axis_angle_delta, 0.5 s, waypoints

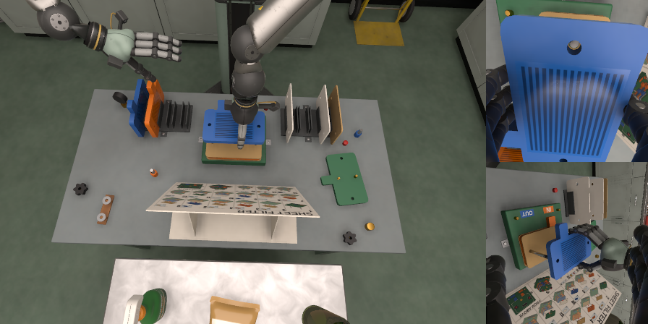R 488 -193 330, -11 76 -64, 1 64 77, 126, tips 0 -76 145, 23 74 147, 0 74 147, -23 74 147. L 579 28 180, -4 -5 -100, 100 0 -4, 105, tips 0 64 145, 23 -59 147, 0 -59 147, -23 -58 147. Base. Camera 987 32 906, -37 1 -93, -4 100 3

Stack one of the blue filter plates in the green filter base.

right position: 0.0 0.0 0.0; gripper: 12.6; thumb: 0.0 0.0 0.0; index: 0.0 -0.1 0.0; middle: 0.0 0.0 0.0; ring: 0.0 0.0 0.0
left position: 0.0 0.1 -5.7; rotation: -0.99 0.11 -0.07 0.4; gripper: 9.1; thumb: 0.0 -1.7 0.2; index: 0.0 0.9 0.1; middle: 0.0 0.8 0.1; ring: 0.0 0.8 0.1
base: 0.0 0.0 0.0
